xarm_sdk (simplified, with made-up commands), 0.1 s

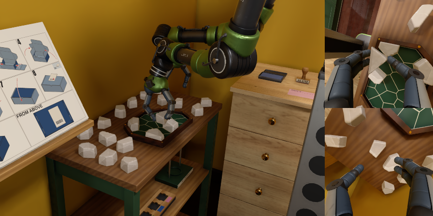R 519 -230 87, 0 0 -100, 60 80 0, 69, tips 0 -44 145, 12 42 147, -12 43 147. L 422 74 89, -39 31 -87, 92 21 -34, 34, tips 0 26 145, 12 -25 146, -12 -25 147. Base. Camera -119 1072 641, 43 -80 -42, -87 -49 4
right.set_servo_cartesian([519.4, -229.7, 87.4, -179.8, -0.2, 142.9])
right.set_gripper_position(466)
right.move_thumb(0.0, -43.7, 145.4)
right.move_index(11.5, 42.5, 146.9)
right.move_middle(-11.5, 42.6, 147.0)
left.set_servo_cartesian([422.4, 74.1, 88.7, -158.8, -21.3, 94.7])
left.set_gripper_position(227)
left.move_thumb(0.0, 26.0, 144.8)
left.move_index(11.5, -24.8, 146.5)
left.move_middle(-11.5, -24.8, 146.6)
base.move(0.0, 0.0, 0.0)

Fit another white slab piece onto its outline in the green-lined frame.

right.set_servo_cartesian([519.7, -229.3, 87.4, -179.8, -0.2, 142.9])
right.set_gripper_position(470)
right.move_thumb(0.0, -43.3, 145.4)
right.move_index(11.5, 42.0, 147.0)
right.move_middle(-11.5, 42.5, 147.2)
left.set_servo_cartesian([414.2, 67.4, 77.2, -158.8, -21.3, 82.2])
left.set_gripper_position(127)
left.move_thumb(0.0, 17.3, 142.3)
left.move_index(11.5, -16.8, 144.5)
left.move_middle(-11.5, -16.8, 144.7)
base.move(0.2, 0.0, 0.0)
